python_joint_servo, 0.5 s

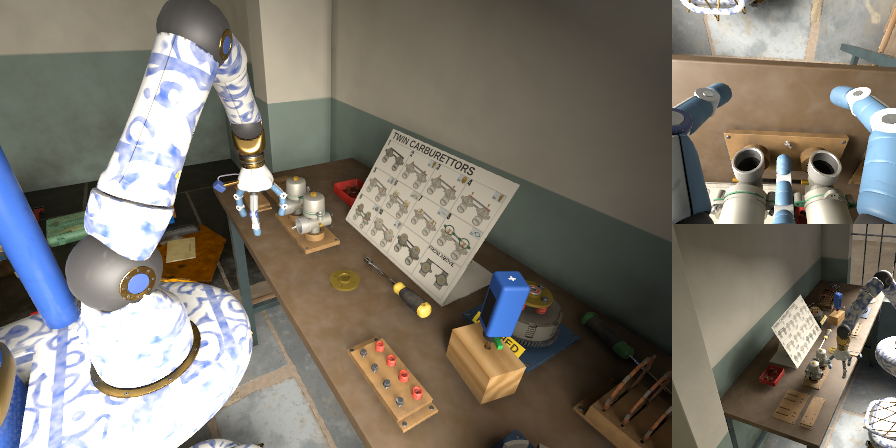R joints -25 31 29 107 -22 47 4, 368 328 923, 3 -1 -100, 47 88 1, 103, tips 0 -63 147, 50 29 147, -50 29 147. Torso joints 537. Base. Camera 118 -483 1410, 44 73 -52, 86 -50 2
arm.servo_j([-0.440, 0.540, 0.499, 1.863, -0.389, 0.818, 0.069])
arm.gripper.move(0.103)
arm.move_thumb(0.000, -0.063, 0.147)
arm.move_index(0.050, 0.029, 0.147)
arm.move_middle(-0.050, 0.029, 0.147)
torso.move(0.537)
base.move(0.000, 0.000, 0.000)

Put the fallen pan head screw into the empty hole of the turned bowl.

arm.servo_j([-0.469, 0.578, 0.463, 1.857, -0.437, 0.773, 0.101])
arm.gripper.move(0.065)
arm.move_thumb(0.000, -0.048, 0.147)
arm.move_index(0.031, 0.017, 0.136)
arm.move_middle(-0.031, 0.018, 0.137)
